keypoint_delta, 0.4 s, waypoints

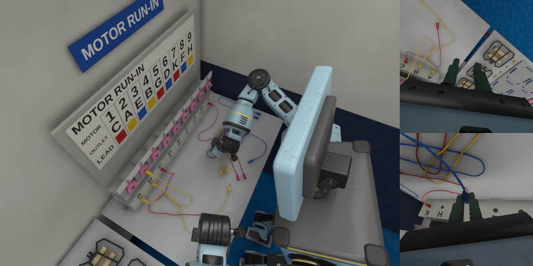R 72 1003 607, -26 83 50, -55 29 -78, 12. L 10 766 108, -10 100 1, -14 0 -99, 30. Base. Camera 1910, 0 83 57, 100 1 0

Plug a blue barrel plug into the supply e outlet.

R500500500494504491507497510 L500500501501500499501500499 B521498568
